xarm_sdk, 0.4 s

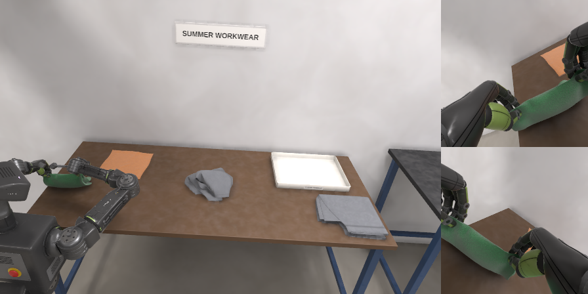R 561 19 106, 23 21 -95, 94 23 27, 0, tips 18 46 122, 21 61 126, 4 57 124, -12 53 122, -27 55 110. L 534 172 104, 28 -14 -95, -95 -16 -26, 0, tips 18 -45 122, 21 -62 127, 3 -58 125, -13 -52 121, -27 -54 109. Base. Camera -759 -790 1154, 85 5 -52, 8 -100 5
right.set_servo_cartesian([561.2, 18.8, 105.8, 164.1, -8.1, 105.9])
right.set_gripper_position(0)
right.move_thumb(18.0, 46.4, 121.8)
right.move_index(20.8, 61.4, 126.2)
right.move_middle(4.1, 56.9, 124.0)
right.move_ring(-12.1, 52.5, 122.0)
right.move_little(-27.2, 55.0, 109.6)
left.set_servo_cartesian([534.0, 171.9, 104.3, -164.7, -10.6, -83.1])
left.set_gripper_position(4)
left.move_thumb(18.5, -44.5, 122.5)
left.move_index(20.5, -61.7, 126.8)
left.move_middle(3.1, -58.3, 125.3)
left.move_ring(-12.6, -51.7, 121.2)
left.move_little(-27.2, -54.1, 109.2)
base.move(0.0, 0.0, 0.0)

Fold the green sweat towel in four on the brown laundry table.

right.set_servo_cartesian([559.2, 18.4, 105.7, 164.5, -8.1, 105.8])
right.move_thumb(20.7, 77.2, 102.7)
right.move_index(19.8, 36.4, 115.5)
right.move_middle(4.7, 48.1, 120.2)
right.move_little(-27.1, 55.0, 109.6)
left.set_servo_cartesian([530.8, 171.7, 104.4, -165.3, -10.2, -82.9])
left.set_gripper_position(0)
left.move_thumb(21.4, -77.7, 102.3)
left.move_index(19.3, -34.6, 115.4)
left.move_middle(4.3, -47.4, 120.0)
left.move_ring(-12.6, -51.5, 121.2)
